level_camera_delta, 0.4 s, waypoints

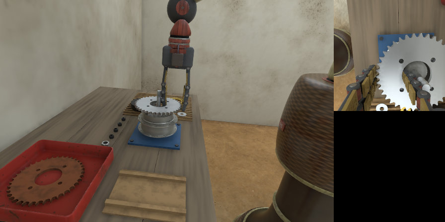R 39 227 593, 0 100 -1, -100 0 9, 50. Camera 356, 2 40 92, 100 -6 0

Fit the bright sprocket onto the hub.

R500505500500500502491
